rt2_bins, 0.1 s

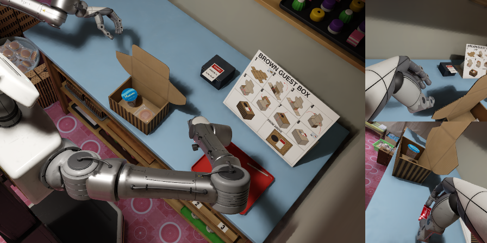R 568 -266 901, 1 3 -100, 40 92 3, 20, tips 15 24 123, 17 73 124, 7 48 70, -11 46 62. L 622 241 1064, 0 -71 -71, -100 0 1, 27, tips 15 -29 134, 25 -72 135, 6 -73 135, -11 -73 131. Base. Camera -54 -621 2213, 42 29 -86, 67 -74 8

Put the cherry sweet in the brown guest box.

0 122 145 131 127 128 136 243 128 128 128 128 128 128 128 128 128 128 128 128 128 128 128 128 128 128 188 128 128 128 128 128 128 128 128 128 128 128 128 128 128 128
